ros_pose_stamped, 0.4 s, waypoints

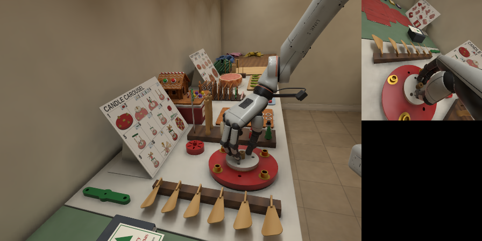R 446 -224 71, 4 2 -100, 94 33 5, 27, tips 21 42 176, 34 91 178, 8 91 178, -14 58 88, -31 56 78. Base. Camera 624 395 485, 3 -91 -41, -100 1 -10
pose: {position: {x: 0.4462, y: -0.2239, z: 0.0712}, orientation: {x: 0.578, y: 0.816, z: 0.022, w: 0.010}}
gripper: {position: 0.0273}
thumb: {thumb_x: 0.0213, thumb_y: 0.0422, thumb_z: 0.1764}
index: {index_x: 0.0340, index_y: 0.0911, index_z: 0.1781}
middle: {middle_x: 0.0083, middle_y: 0.0906, middle_z: 0.1776}
ring: {ring_x: -0.0140, ring_y: 0.0575, ring_z: 0.0875}
little: {little_x: -0.0309, little_y: 0.0565, little_z: 0.0780}
base: {forward: 0.0000, left: 0.0000, turn_left: 0.000}

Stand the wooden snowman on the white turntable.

pose: {position: {x: 0.4431, y: -0.2273, z: 0.1029}, orientation: {x: 0.576, y: 0.817, z: 0.022, w: 0.010}}
gripper: {position: 0.0278}
thumb: {thumb_x: 0.0214, thumb_y: 0.0419, thumb_z: 0.1765}
index: {index_x: 0.0340, index_y: 0.0906, index_z: 0.1780}
middle: {middle_x: 0.0088, middle_y: 0.0911, middle_z: 0.1776}
ring: {ring_x: -0.0140, ring_y: 0.0573, ring_z: 0.0924}
little: {little_x: -0.0298, little_y: 0.0552, little_z: 0.0849}
base: {forward: -0.0001, left: -0.0002, turn_left: 0.000}
